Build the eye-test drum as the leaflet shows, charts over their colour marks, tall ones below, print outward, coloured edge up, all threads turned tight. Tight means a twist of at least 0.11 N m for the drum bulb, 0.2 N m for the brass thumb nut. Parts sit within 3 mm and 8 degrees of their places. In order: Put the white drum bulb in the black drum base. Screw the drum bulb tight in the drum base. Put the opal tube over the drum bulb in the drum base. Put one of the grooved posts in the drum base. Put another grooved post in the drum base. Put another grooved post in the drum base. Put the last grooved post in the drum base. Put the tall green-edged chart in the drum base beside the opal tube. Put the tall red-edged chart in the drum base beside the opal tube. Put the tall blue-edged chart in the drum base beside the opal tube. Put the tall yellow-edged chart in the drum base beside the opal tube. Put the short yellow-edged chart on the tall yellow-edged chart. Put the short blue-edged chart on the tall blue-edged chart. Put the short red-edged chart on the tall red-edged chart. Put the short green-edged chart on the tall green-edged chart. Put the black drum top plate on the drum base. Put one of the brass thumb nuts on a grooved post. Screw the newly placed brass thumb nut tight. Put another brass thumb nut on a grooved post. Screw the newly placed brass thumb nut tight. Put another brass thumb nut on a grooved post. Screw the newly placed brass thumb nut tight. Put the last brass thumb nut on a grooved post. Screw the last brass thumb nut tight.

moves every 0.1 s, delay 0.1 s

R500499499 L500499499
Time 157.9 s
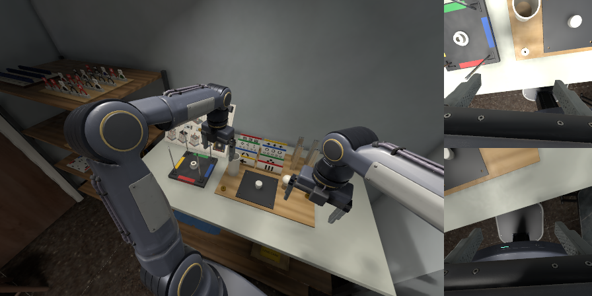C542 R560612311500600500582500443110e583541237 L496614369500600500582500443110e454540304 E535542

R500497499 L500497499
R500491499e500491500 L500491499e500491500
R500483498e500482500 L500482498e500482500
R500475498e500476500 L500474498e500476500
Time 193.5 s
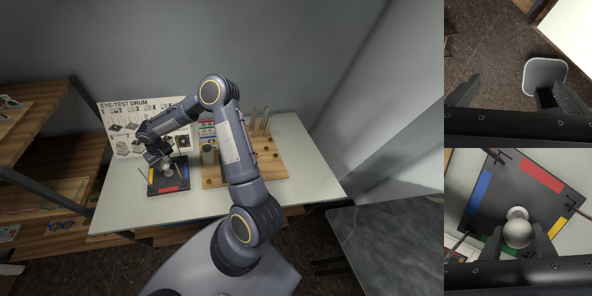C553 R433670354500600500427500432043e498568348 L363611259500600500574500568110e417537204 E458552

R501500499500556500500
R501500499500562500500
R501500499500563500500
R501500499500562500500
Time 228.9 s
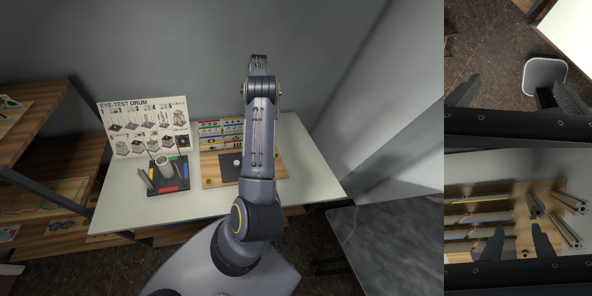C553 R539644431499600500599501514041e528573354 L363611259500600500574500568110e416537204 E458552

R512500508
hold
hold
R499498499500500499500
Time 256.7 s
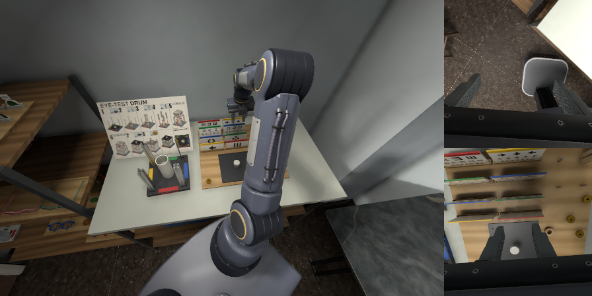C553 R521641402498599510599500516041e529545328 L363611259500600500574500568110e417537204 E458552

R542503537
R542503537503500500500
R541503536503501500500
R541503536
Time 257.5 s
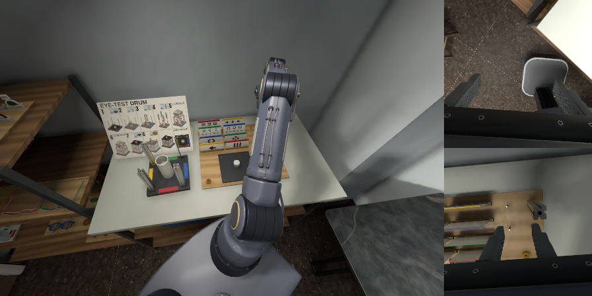C553 R555644433498599515599500515041e538569350 L363611259500600500574500568110e416537204 E458552

R513500512
R505499503
hold
hold
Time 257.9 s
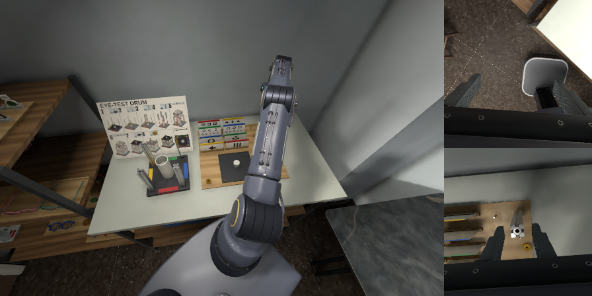C553 R562645439498599515599500514041e541579355 L363611259500600500574500568110e416537204 E458552

hold
hold
R499499499
R498498498
hold
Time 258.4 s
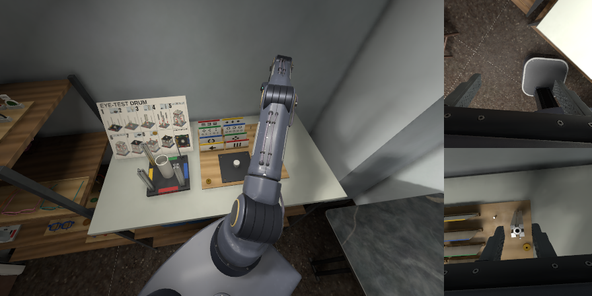C553 R562645439498599516599500514041e541579355 L363611259500600500574500568110e416537204 E458552

hold
hold
R500507499
R500516498
R500523498
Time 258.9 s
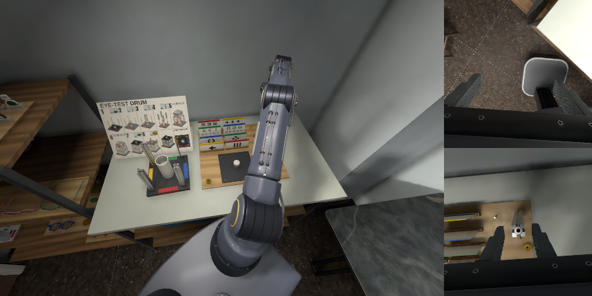C553 R562646439498599516599500514041e541579355 L363611259500600500574500568110e416537204 E458552

R500524498
R500521498
R500516498500500500471
R500509498
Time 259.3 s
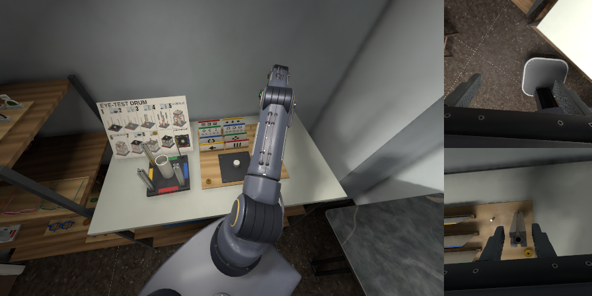C553 R562656439498599515599500514041e541581356 L363611259500600500574500568110e416537204 E458552

R500504498
hold
hold
R500499499
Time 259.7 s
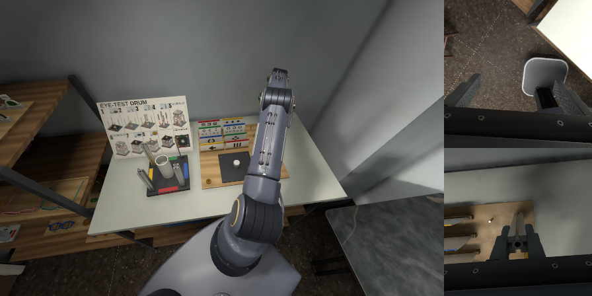C553 R562659439498599515599500514022e542582357 L363611259500600500574500568110e416537204 E458552

hold
hold
hold
R500485498
R500471498
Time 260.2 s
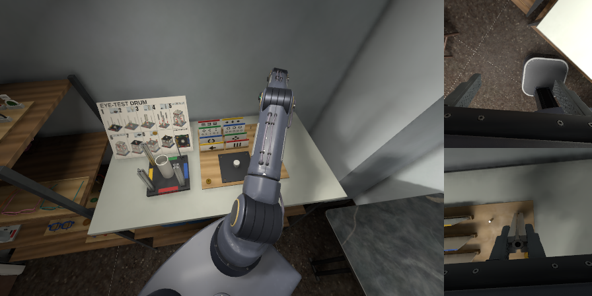C553 R562659439498599515599500514022e542582357 L363611259500600500574500568110e416537204 E458552

R500460499
R498461498
R489464493
R479469487
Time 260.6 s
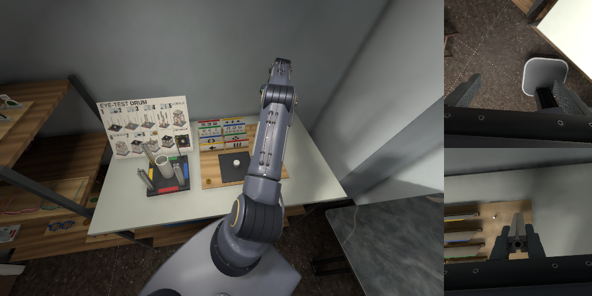C553 R561646439498599515599500514022e541578355 L363611259500600500574500568110e416537204 E458552

R466473480
R457477475
R453481473
R452482472500499500500
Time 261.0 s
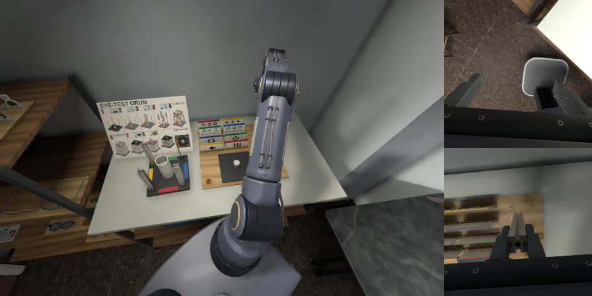C553 R549635432498599516599500514022e535563347 L363611259500600500574500568110e416537204 E458552

R451482472
R452483472
R451483472
R451483472499499501500
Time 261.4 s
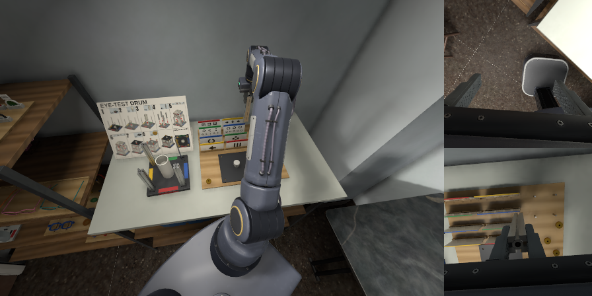C553 R529628421498599516599499515022e529550336 L363611259500600500574500568110e416537204 E458552

R452483472
R452483473
R451483472500499500500
R451483472
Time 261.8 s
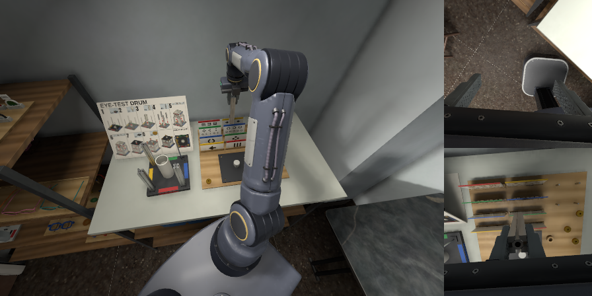C553 R509622410497599516599500516022e526543327 L363611259500600500574500568110e416537204 E458552

R451483472
R451483472500499500500
R452483473
R452484472
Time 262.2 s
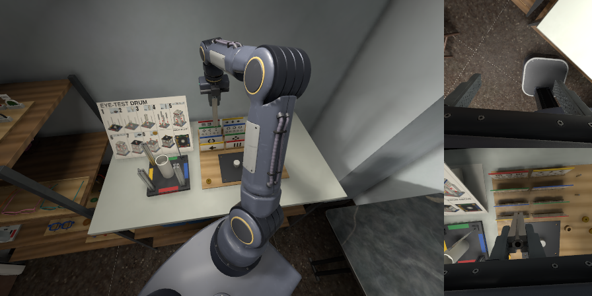C553 R489615399498599516599500517022e523540321 L363611259500600500574500568110e417537204 E458552

R452484472499499501500
R451483472
R453484473
R452485473
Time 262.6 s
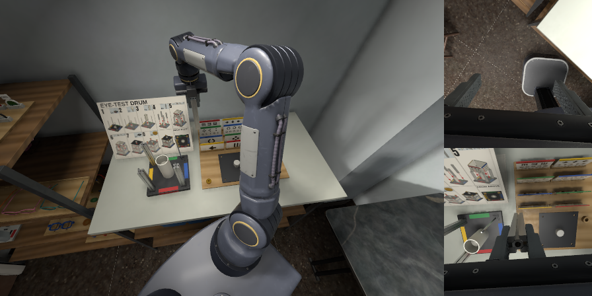C553 R469609388497599515598500518022e519539318 L363611259500600500574500568110e417537204 E458552

R457489476500499500500
R462495478
R474504484
R485510491
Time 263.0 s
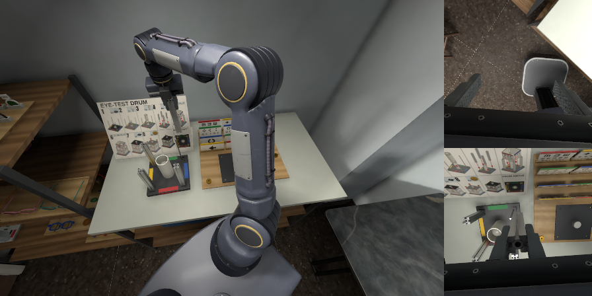C553 R451605378497599515598500519022e511539317 L363611259500600500574500568110e417537204 E458552

R494509496
hold
hold
hold
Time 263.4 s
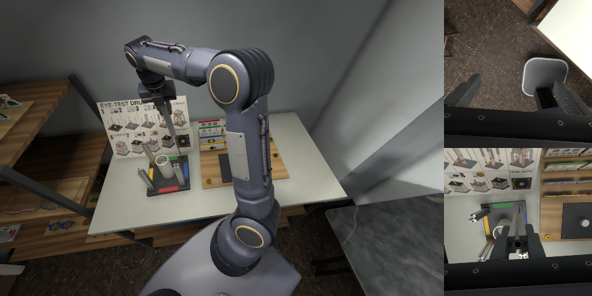C553 R446608376497599515598500519022e508540318 L363611259500600500574500568110e417537204 E458552

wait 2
R503500500
hold
R502499500
hold
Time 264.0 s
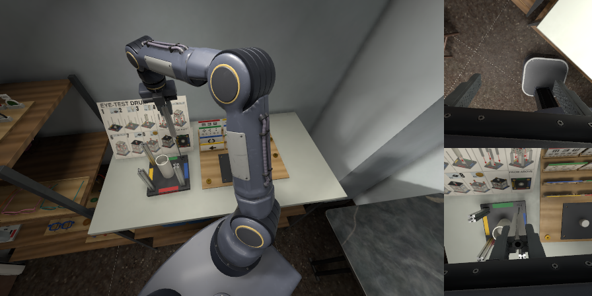C553 R447608376497599515598500519022e508539318 L363611259500600500574500568110e417537204 E458552

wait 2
R501501499
R501503499
R501504499
R502504499
